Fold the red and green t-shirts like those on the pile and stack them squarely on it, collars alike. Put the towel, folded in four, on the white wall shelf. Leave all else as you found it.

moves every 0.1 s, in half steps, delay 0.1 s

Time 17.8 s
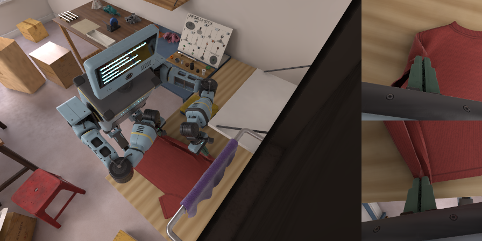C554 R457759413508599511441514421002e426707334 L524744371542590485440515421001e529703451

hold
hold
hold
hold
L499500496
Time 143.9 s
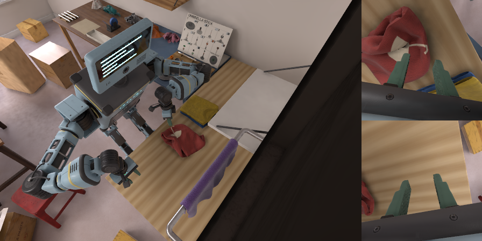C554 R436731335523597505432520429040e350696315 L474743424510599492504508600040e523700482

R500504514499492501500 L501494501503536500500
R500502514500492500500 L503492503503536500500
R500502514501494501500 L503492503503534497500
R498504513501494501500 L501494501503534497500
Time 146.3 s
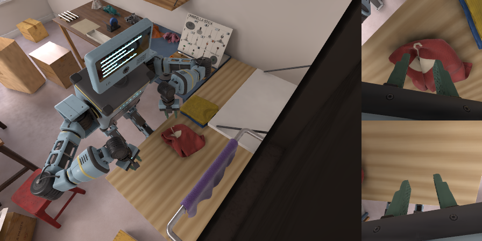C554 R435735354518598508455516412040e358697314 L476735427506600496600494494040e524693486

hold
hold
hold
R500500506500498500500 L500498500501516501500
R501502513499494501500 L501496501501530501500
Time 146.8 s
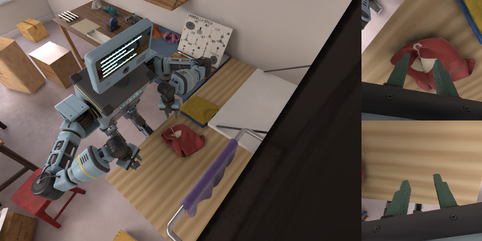C554 R435735354518598509456516412040e359697314 L476735427506600496599494488040e524693486

R500502517499494501500 L501496501501534499500
R500502517500494500500 L501496501501536499500
R500502514501494501500 L500496500501536501500e501494507
R500502514501494501500 L501496501501534501500
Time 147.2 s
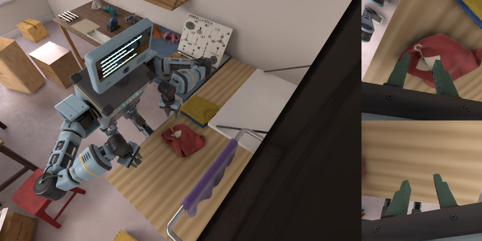C554 R435735358517598509459515410040e361697314 L476734428505600496593494464040e524694487

R501502516500494500500 L504496501501534499500
R501502516500492500500 L503496500501536499500
R501502516500492500500 L500496500500536500500
R500502517500494500500e513494502 L501496501501534501500
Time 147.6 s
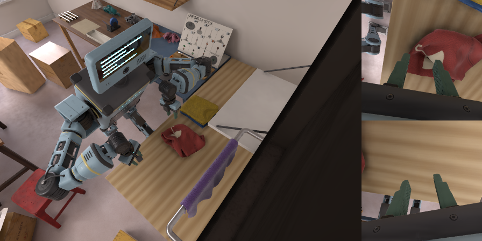C554 R436736361516598510464515408040e363698314 L477733428504600496580494441040e524693488

R500502517500494500500e513494502 L501498501503534500500
R501500516501494501500e511496500 L501498501501534499500
R501502516501494501500 L501496501501536499500
R501502516500494500500 L501496501503536500500
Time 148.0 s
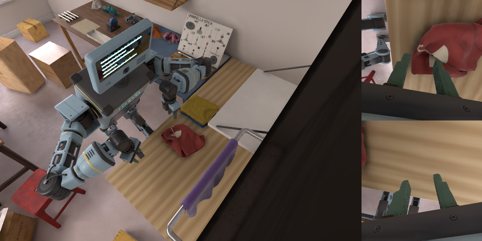C554 R436736364515598511468515406040e366697314 L477733428503600496562495422040e524694488

R500502517500494500500 L503498500501534501500e500490506
R501502518500494500500 L503498500500534500500e499480507
R503502517500494500500 L501496501501534499500
R501502516499494501500 L500496500503536500500
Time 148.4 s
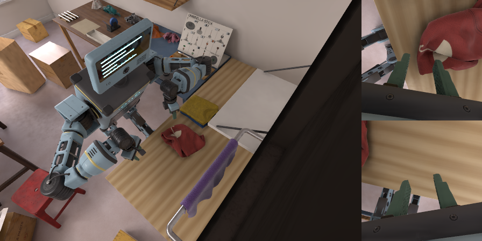C554 R436736368514598512472515405040e369697314 L477732428502600496542496410040e524692489

R501502516500494503500 L500498500501536501500e499500499
R503500517500494500500 L501498501500534500500
R503500517500494500500 L501496501501534499500
R501500518500492500500 L503496500503536500500
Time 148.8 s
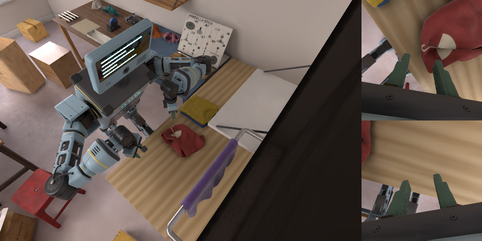C554 R436737372513598512477515404040e372697314 L477731428501600497514497401040e524692489

R501502516500494500500 L503498500501536501500
R501502516500494500500 L501498501500534500500
R501502518501494501500 L501498501501534499500
R501502518501494501500 L501498499503534500500e500496497
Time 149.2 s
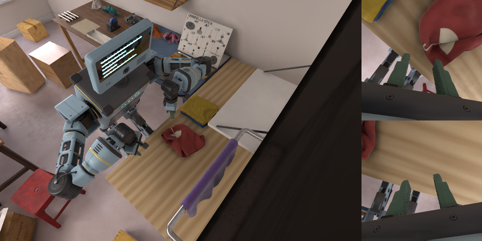C554 R436737375512598512481514403040e376697315 L478731428500600498487498401040e524693489

R503502517500494500500 L501498499503536500500e500482503
R503500517500494500500 L500498500501536499500e500474506
R501500518500494500500 L501498501500534500500
R503500517500494500500 L501498501501532501500
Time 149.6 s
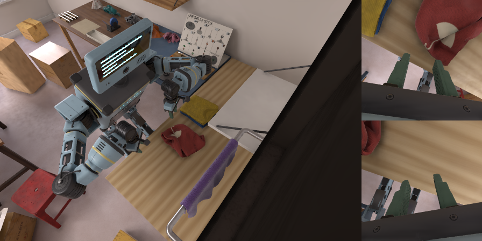C554 R437737379511598513486515402040e380697315 L478730428500600500461500408040e524690489

R503500511500496500500 L501498499500520500500
hold
hold
hold
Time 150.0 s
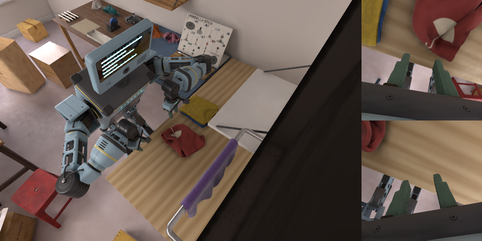C554 R437738382511599513489515402040e382698316 L478730428500600500447500415040e524690489

R500500497500502500500 L514504480503486500500
R500500497499504499500 L529508461503470500500
R500500494499504499500 L533510451501464501500
R499500493499504499500 L533512454501466501500
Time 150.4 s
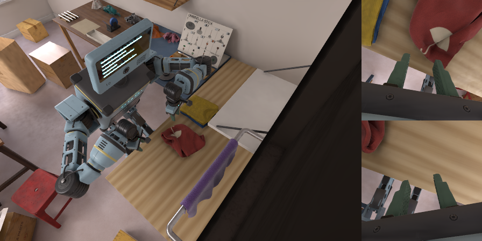C554 R437738381512599513487514402040e382698316 L482731423500600501460501408040e524691487

R499498493499504499500 L532516455501466501500e495498474
R497498491500504497500 L532518455500464500500
R497500489500506497500 L532520455500464500500
R497500486 L532522458503466500500
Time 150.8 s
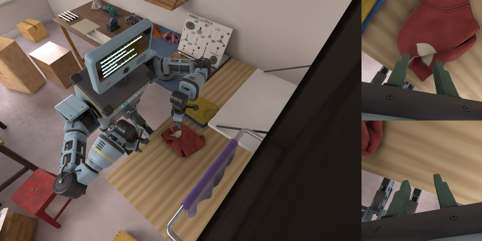C554 R436737379513598512484514402040e380697315 L489734413498600502485501401040e523691482

R497500486500504500500 L530524459503466500500
R497500486499506499500 L530524459500466500500
R496500484497506497500 L529526461500466500500
R496498482497506497500 L530526462503466500500
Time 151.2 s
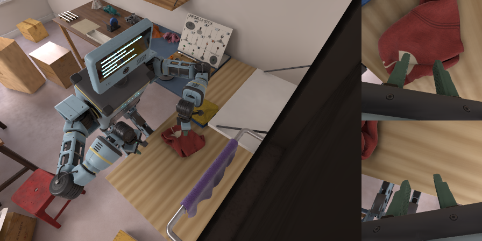C554 R436737376515598511480513403040e377698315 L496740404497600503511503401040e522694476

R495496477499506496500 L530530462503466500500
R493496473499506496500 L527536462503464500500
R490494467497508497500e459494495 L527540465501466499500
R489492466497508497500e458492497 L527542465501466499500
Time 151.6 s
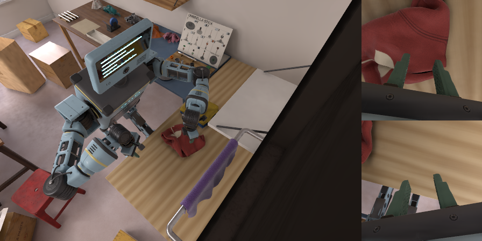C554 R435737371518598508476513404040e371698314 L502747395496600505537506407040e520697469

R489492463497506494500e452492499 L527546468503466500500
R489492463497506494500 L524546471503468500500
R493494476 L516528482500480500500
L506510494
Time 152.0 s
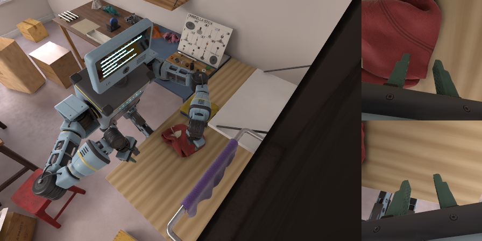C554 R432735363522597506472512405040e361696314 L507756389494600506558508419040e517701463

R500500500
hold
L500500500
L503508500
L504518501499500499500
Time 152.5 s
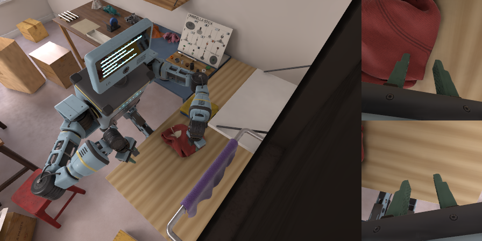C554 R432735363522597506472512405040e360696314 L508756388494600505559507419040e517702463

L504524501
L504522501
L504514501
hold
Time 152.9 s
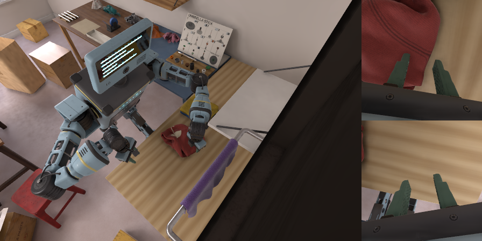C554 R432735363522597506472512405040e360696314 L509761389495600504559507419040e517704463

hold
hold
L500502500
L500508500
L500512500
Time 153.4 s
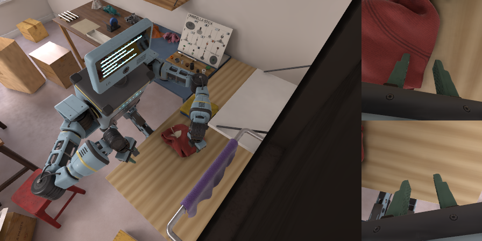C554 R432735363522597506472512405040e360696314 L509762389495600504559506419040e517704464

L500512500
L499510501
L499512501
L500512500
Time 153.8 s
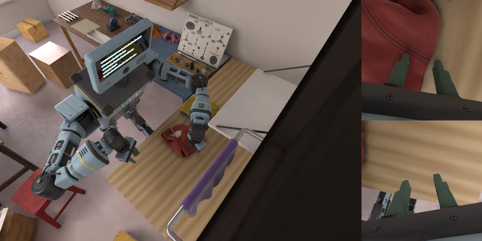C554 R432735363522597506472512405040e360696314 L509764389495600504559506419040e517706464

L500512500
L499508499
hold
hold
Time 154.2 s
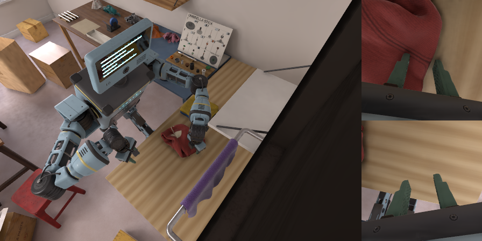C554 R432735363522597506472512405040e360696314 L509766389495600504559507419040e517707464

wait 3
L500502500
hold
L500504500
L500506500
L500506500500500500492
L500506503
L497506506500500500487
L496504507
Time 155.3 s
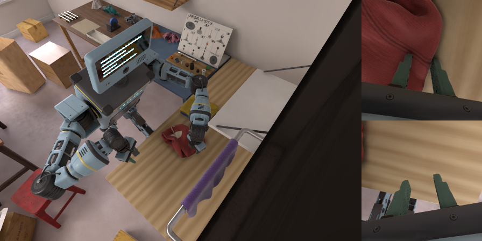C554 R432735363522597506472512405040e360696314 L509766389495600504559506419032e517707464

L496504507501500501490
L497506506501500501490
L497506506500500500493
L496506507
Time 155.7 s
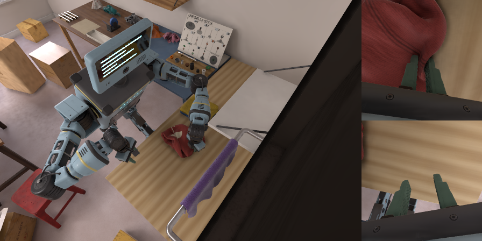C554 R432735363522597506472512405040e360696314 L508766390495600504559506419014e517707465

L497506506500500500495
L497504506
L499504507
L497506506
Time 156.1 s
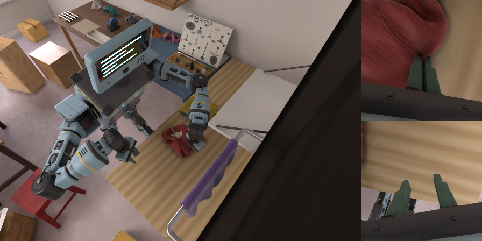C554 R432735363522597506472512405040e360696314 L507766391495600504559506419003e517707466

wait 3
L500504503
hold
hold
L501472504494496500500
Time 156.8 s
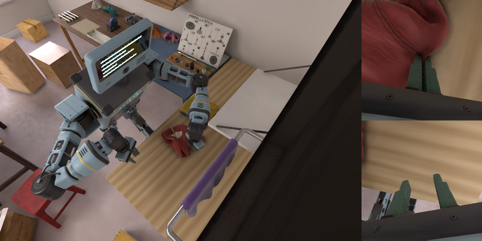C554 R432735363522597506472512405040e360696314 L507766391495600504559506419003e518707466

L503444509487494501500
L504430513484492501500
L503432517486492503500
L503432520483490503500
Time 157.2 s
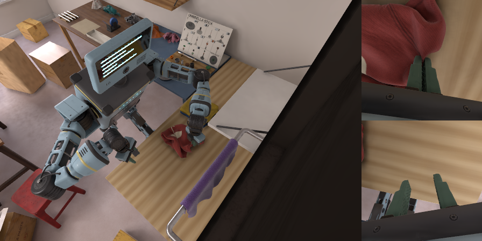C554 R432735363522597506472512405040e360696314 L507755394495600495562499422003e520704472

L503436525482488504500
L502438534483488505500
L501438538482488507500
L501440541482488507500
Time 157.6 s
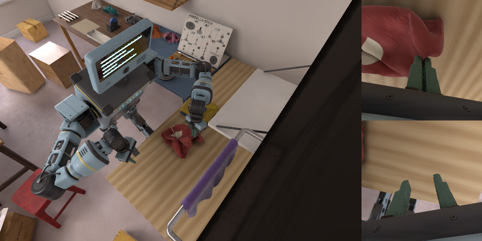C554 R432735363522597506472512405040e360696314 L508741400493598481569491428003e523699484

L501440541482488507500
L501438538483488505500
L502438534483488505500
L502436531486488505500e497476548
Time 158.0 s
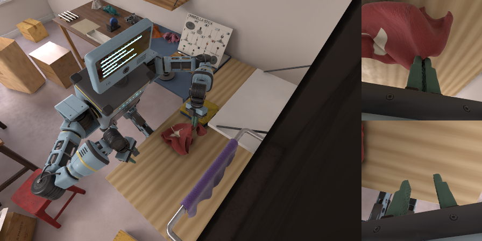C554 R432735363522597506472512405040e360696314 L508727408491594467576485436003e524697499

L502436531491490506500
L502434528494492506500
L503434525494492506500
L501432524494492506500
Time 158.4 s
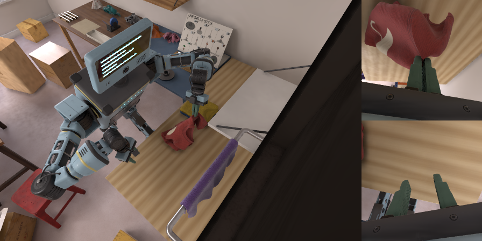C554 R432735363522597506472512405040e360696314 L508713415489591460580484443003e524692508

L503438523494492506500
L501462513
L500488506
L500500500
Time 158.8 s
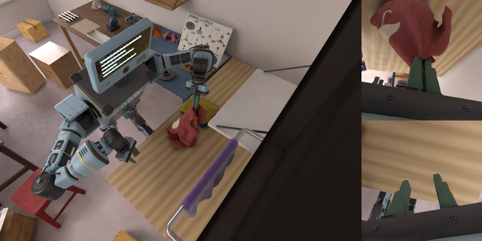C554 R432735363522597506472512405040e360696314 L508703419489589457583485447003e523688512

hold
hold
hold
hold
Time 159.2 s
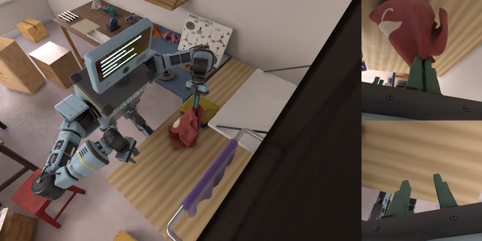C554 R432735363522597506472512405040e360696314 L509703419489589457583485447003e523688512

hold
hold
hold
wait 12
R500492500e503506500 L500492500499500499500
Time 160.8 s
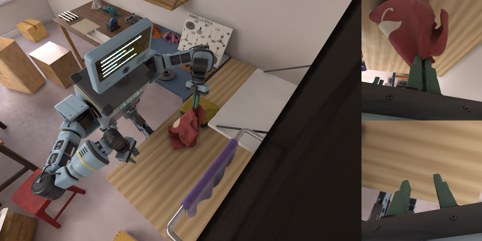C554 R432735363522597506472512405040e360696314 L509703419489589457583485447003e523688512

R500480500e510508502 L500478500e499498496
R500468500e511502503 L500464500e502494487
R500456500e511492503 L500456500e499486484
R500456500e507484504 L500456500e497478489
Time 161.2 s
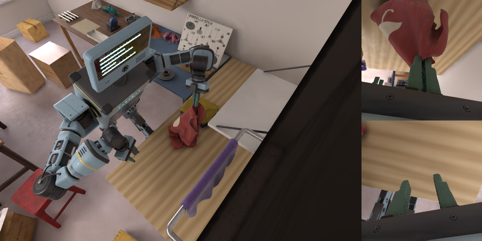C554 R432730363522597506472512405040e361697314 L509699419489589456583484447003e523687510

R500460500499500499500e504478504 L499458501e494474494
R500460500e503474506 L500458500499498499500e496470496
R500460500e503472506 L500458500e496468496
R500462500e503470506 L500460500e496466499
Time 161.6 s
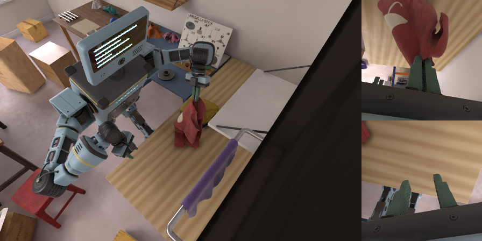C554 R432721363523597505472511405040e362692315 L508689419490589456583483447003e522681508

R500468500e500474506 L500468500e494470500
R500464500e499472507 L499464501e494468500
R500458500e499466507 L499458501e493462499
R499458501e499466507 L500458500e493464499
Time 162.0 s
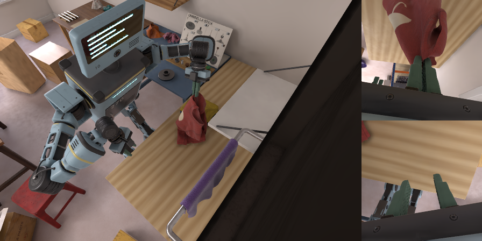C554 R433712363523597505472511405040e362686316 L508680419490589455583483447003e521674508

R500460500e497468508 L500460500e492464500
R500460500e496466510 L500460500499500499500e490462501
R500464500e494466511 L500464500e489462503
R499466501e493468513 L500466500500500500500e487464501
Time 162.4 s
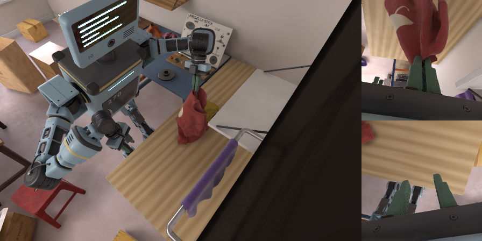C554 R433703363523597505472511405040e362678318 L508671419490589455583483447003e519666508

R499470499e491470514 L501470499e484466501
R499480499e488474517 L501482499501500501500e483470503
R500496500500500503500e493490513 L503498497e487488501
Re500502506 L501506499501500501500
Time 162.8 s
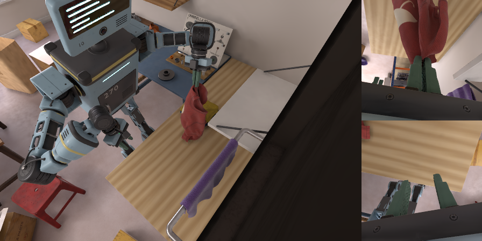C554 R432697363523597505472511405040e359672321 L508665419490589456583483447003e516659508

R500506500501500501500
hold
hold
hold
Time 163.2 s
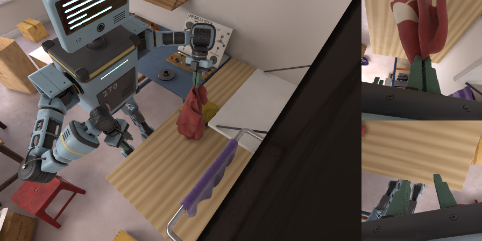C554 R433698363521598506472512405040e359672322 L509666419489589456583484447003e516659508

hold
hold
hold
hold
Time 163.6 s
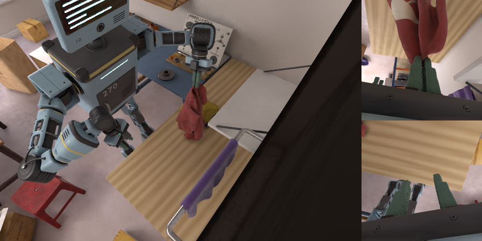C554 R432698363522598505472512405040e359672322 L509666419489589456583484447003e516659508

R500498500
hold
hold
hold
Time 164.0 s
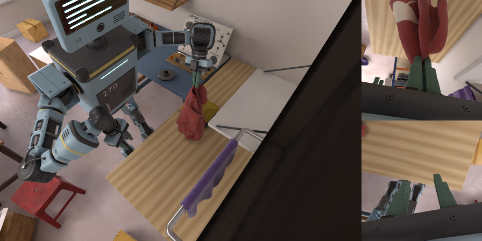C554 R432697363522598505472512405040e359672322 L508666419489589456583484447003e516659508

hold
hold
hold
hold
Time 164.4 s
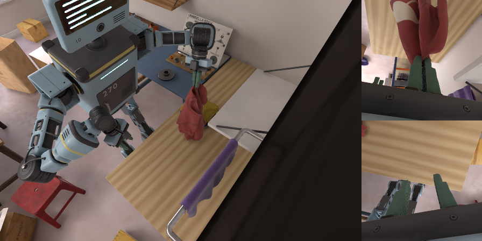C554 R432697363522597505472512405040e359672322 L509666419489589456583484447003e516659508

hold
hold
hold
hold
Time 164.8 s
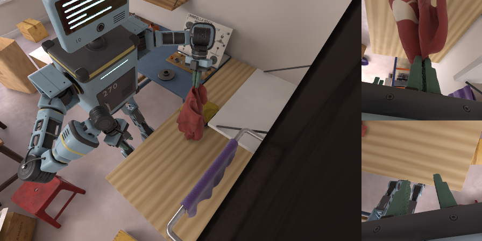C554 R432697363522597505472512405040e359672322 L509666419489589456583484447003e516659508

hold
hold
hold
R501500499508512500540 L497490497500504497500
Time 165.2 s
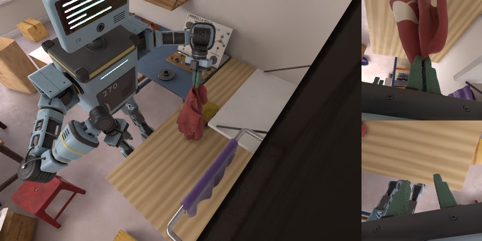C554 R432697363522597505472512405040e359672322 L509666419489589456583484447003e516659508

R503502497516522502500 L494484494499510493500
R504504496518524502500 L492480491499512490500
R506506497518524499500 L490482493502512490500
R507504496518524499500 L492482494502512490500
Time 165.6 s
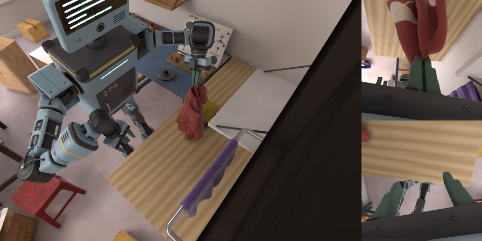C554 R433698362522597512460520411077e358673322 L507663418490589456579480442003e516657506

R504504496517524500500 L492482494499512490500
R504504496517524500500 L492482494499512490500
R504504496518524502500 L492482494499512490500
R507504496520526500500 L493482493499512490500
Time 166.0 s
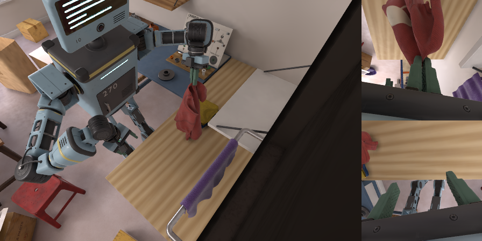C554 R434699362525595520444531423080e354675323 L506659417493590457572475435003e516654503

R507504496518526499500 L492482491500512492500
R504504496517524500500 L490484493500512492500
R504504496517524500500 L492484494499512490500
R506506494518524499500 L492484494500514489500
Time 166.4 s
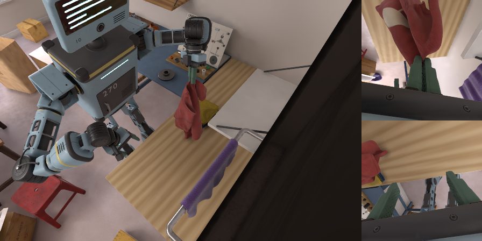C554 R436700361529591528431540440080e351676323 L504655415495591458564470429003e516652500

R506504494520524500500 L492484494500514489500
R504504496518524502500 L493486493499512490500
R507504496517524500500 L493486493500512492500e499482499
R507506496517524500500 L492486494500512492500e497474500
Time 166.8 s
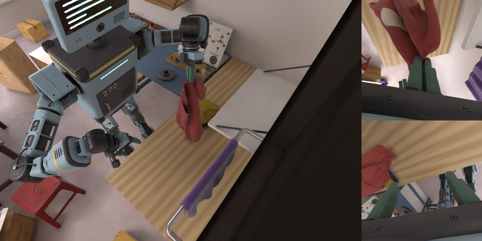C554 R437701359534587535422547460080e347677324 L502652414498591458554465423003e515649498

R507504496520524500500 L492486494499512490500e497476500
R506504497521524502500 L492486494500514489500e497482494
R507506496521522504500 L493488493500518489500
R507504496521518507500 L493488493502520487500
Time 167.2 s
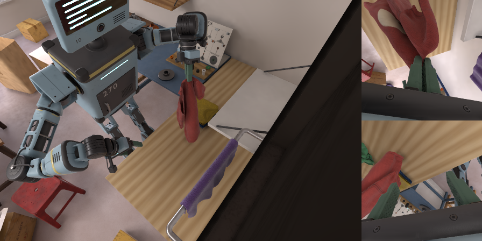C554 R438702359540582541416551482080e343678324 L500650412501591458544462419003e515644497

R509504497524516507500 L492488494502520487500
R511504500524514507500 L492488494503520486500e496478496
R513506502524514507500 L492488494502522484500e494470503
R513504502525516509500 L492486494500522486500e494474500
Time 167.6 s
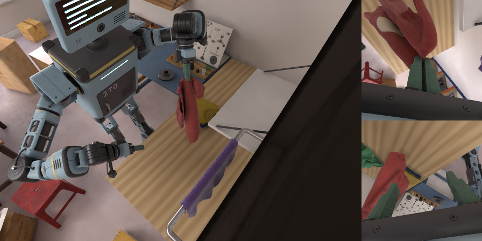C554 R440703358541576550412547501080e343680325 L499647411504591459527460413003e514641495

R514504503525516509500 L492488494502520487500
R514506506525516509500 L493492493503520486500
R515506507524516507500 L493488493502522484500
R517504506524516507500 L492488494503522486500
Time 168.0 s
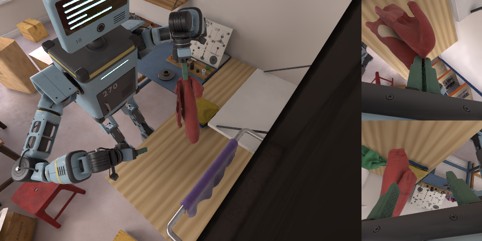C554 R443704359543569559410539520080e344683325 L497645410507591459509459409003e513637494

R518504507525516509500 L492490494502520487500
R520506509525516509500 L493490493502520487500
R520506509524514507500e506508503 L493490493502522484500e493480499
R518504510524514507500 L492490494502522484500e493474504
